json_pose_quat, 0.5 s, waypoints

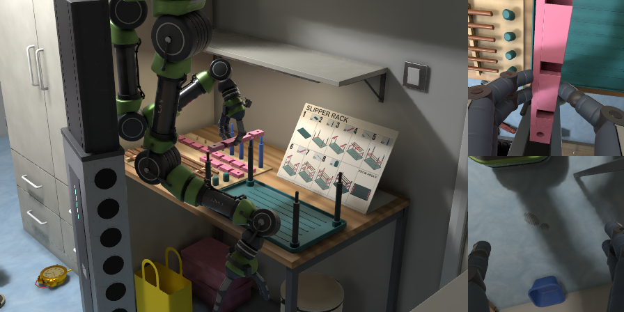R 153 -407 -21, 0 0 -100, 100 0 0, 126, tips 0 -75 146, 12 74 147, -12 74 147. L 381 102 232, -2 9 -100, 25 -96 -9, 24, tips 0 21 144, 12 -21 146, -12 -21 146. Base. Camera -502 -1652 1007, 42 82 -39, 89 -45 0
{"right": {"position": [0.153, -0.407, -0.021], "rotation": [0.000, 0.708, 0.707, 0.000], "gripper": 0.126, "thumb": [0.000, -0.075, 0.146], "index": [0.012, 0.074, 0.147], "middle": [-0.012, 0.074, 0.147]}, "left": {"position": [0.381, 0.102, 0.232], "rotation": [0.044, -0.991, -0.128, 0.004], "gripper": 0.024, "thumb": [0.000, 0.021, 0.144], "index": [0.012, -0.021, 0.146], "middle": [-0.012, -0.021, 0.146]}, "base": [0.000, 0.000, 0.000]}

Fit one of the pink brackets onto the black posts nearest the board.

{"right": {"position": [0.152, -0.407, -0.021]}, "left": {"position": [0.373, 0.136, 0.219], "rotation": [0.048, -0.990, -0.133, 0.002], "gripper": 0.010, "thumb": [0.000, 0.004, 0.138], "index": [0.012, -0.005, 0.140], "middle": [-0.012, -0.007, 0.142]}}
